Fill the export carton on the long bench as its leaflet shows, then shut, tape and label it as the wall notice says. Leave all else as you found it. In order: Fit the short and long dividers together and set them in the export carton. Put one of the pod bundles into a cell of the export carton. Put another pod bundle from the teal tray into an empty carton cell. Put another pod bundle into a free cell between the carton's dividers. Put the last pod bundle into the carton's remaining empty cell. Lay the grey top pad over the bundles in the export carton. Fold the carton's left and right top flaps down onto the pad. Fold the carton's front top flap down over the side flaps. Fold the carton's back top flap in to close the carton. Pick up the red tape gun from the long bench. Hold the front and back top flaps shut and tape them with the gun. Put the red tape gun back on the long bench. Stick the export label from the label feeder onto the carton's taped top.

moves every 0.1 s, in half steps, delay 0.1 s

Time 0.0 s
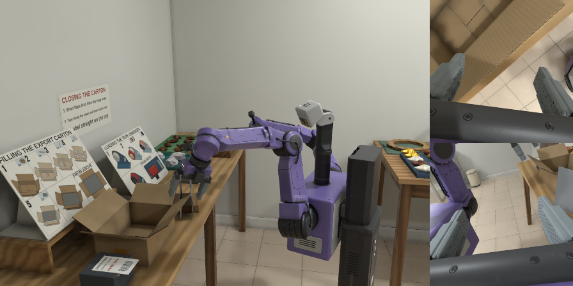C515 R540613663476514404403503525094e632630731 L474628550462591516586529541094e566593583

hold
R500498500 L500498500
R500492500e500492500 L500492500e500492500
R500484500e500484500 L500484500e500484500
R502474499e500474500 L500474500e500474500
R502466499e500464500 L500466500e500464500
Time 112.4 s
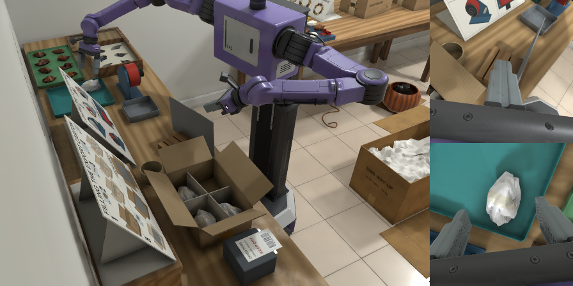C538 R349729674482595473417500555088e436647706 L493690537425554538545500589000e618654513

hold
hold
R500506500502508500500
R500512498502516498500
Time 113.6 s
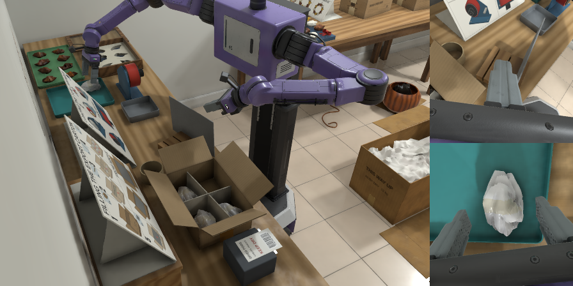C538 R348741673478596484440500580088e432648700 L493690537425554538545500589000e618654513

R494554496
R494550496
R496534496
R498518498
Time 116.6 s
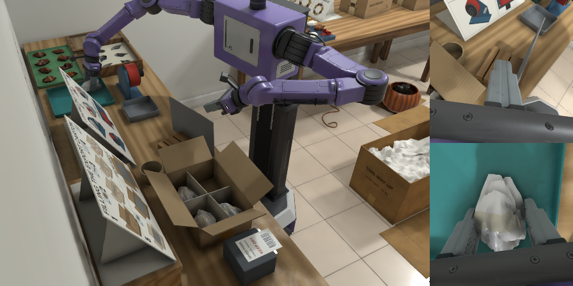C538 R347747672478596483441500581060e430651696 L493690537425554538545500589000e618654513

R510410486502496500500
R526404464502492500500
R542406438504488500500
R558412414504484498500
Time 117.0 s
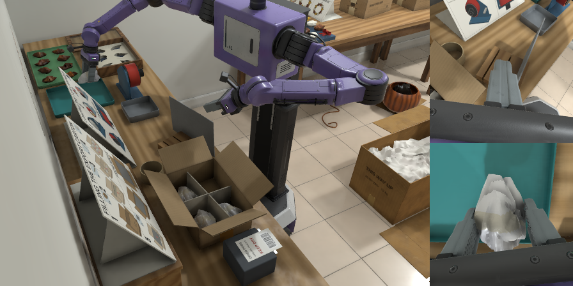C538 R350732668478596484438499578060e434644702 L493690537425554538545500589000e618654513

R570418400504480498500e520458522
R576426390504478498500e514454508
R582438384506478498500e506456494
R586452378506476496500e498456478
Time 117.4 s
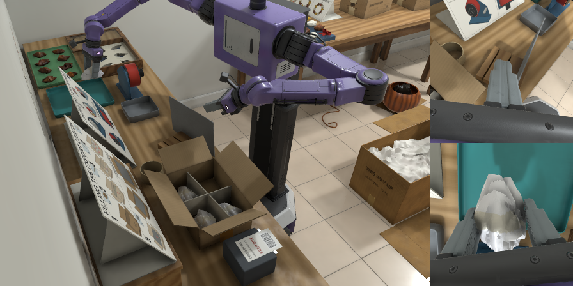C538 R361720651480597484430498571060e437637705 L493689537425554538545500589000e618653513

R588464376506476496500e492458466
R588476374504474496500
R588484374504474498500
R588490374504474498500
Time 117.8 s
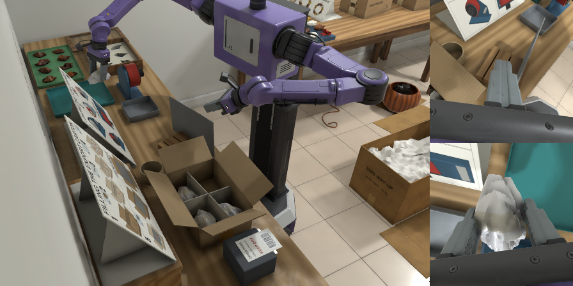C538 R375715631484597484421497561060e435631699 L493690537425554538545500589000e618654513

R588492374504474496500
R590490372504474496500
R590488372502474496500
R590482372502476498500
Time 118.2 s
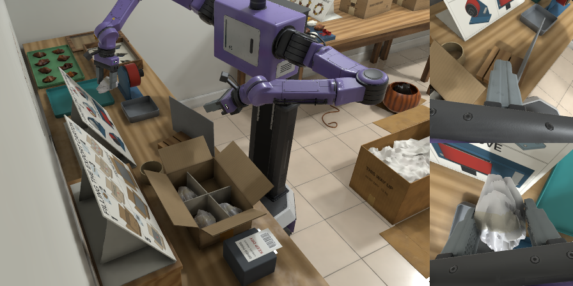C538 R390714611488598485413496549060e432625687 L493690537425554538545500589000e618654513

R588478374502476498500
R588472374502476498500
R586470376502474496500
R586466376502474496500
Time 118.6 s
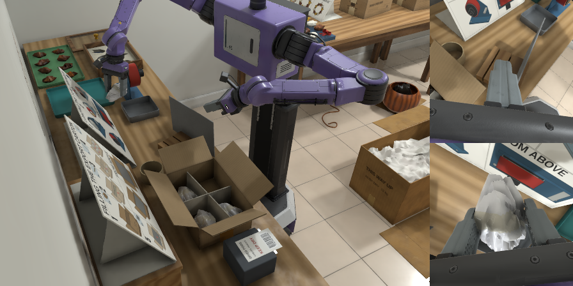C538 R405709588491599486406497535060e431621672 L493690537425554538545500589000e618654513

R586466378502474496500e512480400
R586464376500476498500
R586462376500476498500
R586462376500476498500
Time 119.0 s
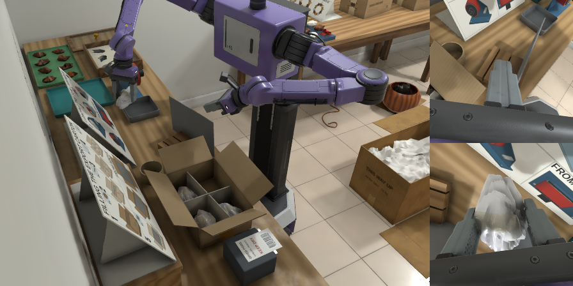C538 R417704571494599485403497523060e434618655 L493690537425554538545500589000e618654513

R586464380502476498500
R582464382500476498500
R582466384500476496500
R578464386500476496500
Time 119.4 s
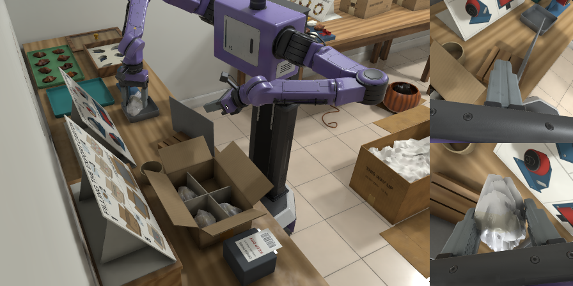C538 R431698552497599486401498510060e439618639 L493690536425554538545500589000e618654513

R576466392500478498500
R566470406500482498500
R554478426500486498500
R534486454500490498500
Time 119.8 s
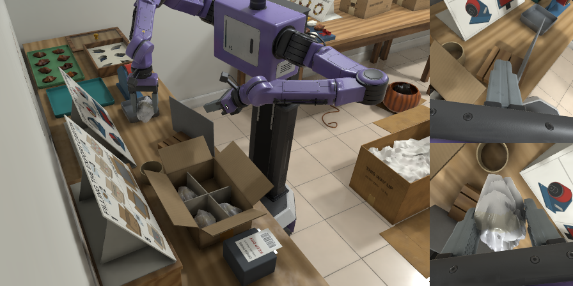C538 R442693536500599487400500499060e446621625 L493690536425554538545500589000e618654513

hold
R504498494498498500500
hold
hold
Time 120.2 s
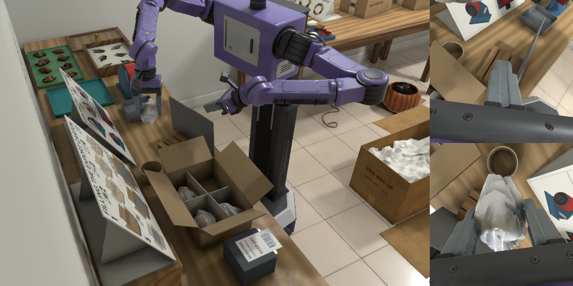C538 R444693533501599486400500497060e448622623 L493690537425554538545500589000e618654513

hold
B500500504
B500500515
B500500531
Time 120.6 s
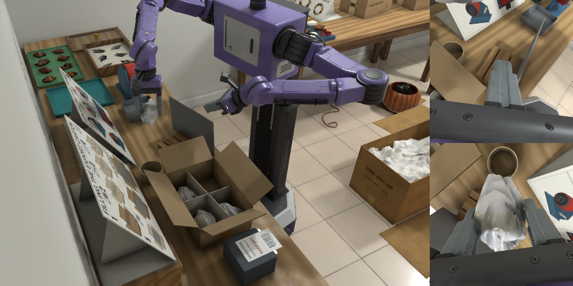C538 R445693532501599486400500496060e448622621 L494690536425554537544500590000e619654514

R502498498 B500500548
R506498496 L506500498 B500500561
B500500570
B500500574
